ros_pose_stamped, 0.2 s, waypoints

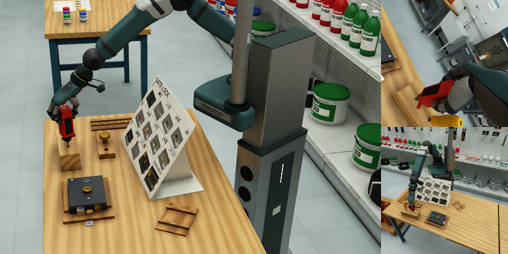R 363 589 191, 18 -7 -98, 22 98 -2, 38, tips 15 19 124, 24 71 125, 6 73 126. Base. Camera -1122 1404 1080, 63 -61 -48, -68 -73 3
pose: {position: {x: 0.3627, y: 0.5893, z: 0.1914}, orientation: {x: 0.108, y: 0.989, z: -0.023, w: 0.096}}
gripper: {position: 0.0382}
thumb: {thumb_x: 0.0149, thumb_y: 0.0189, thumb_z: 0.1244}
index: {index_x: 0.0243, index_y: 0.0713, index_z: 0.1253}
middle: {middle_x: 0.0060, middle_y: 0.0729, middle_z: 0.1260}
base: {forward: 0.0000, left: 0.0000, turn_left: 0.000}

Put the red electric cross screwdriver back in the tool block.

pose: {position: {x: 0.3630, y: 0.5886, z: 0.1928}, orientation: {x: 0.174, y: 0.983, z: -0.009, w: 0.052}}
gripper: {position: 0.0232}
thumb: {thumb_x: 0.0140, thumb_y: 0.0280, thumb_z: 0.1235}
index: {index_x: 0.0241, index_y: 0.0682, index_z: 0.1245}
middle: {middle_x: 0.0060, middle_y: 0.0669, middle_z: 0.1240}
base: {forward: -0.0002, left: 0.0000, turn_left: -0.001}
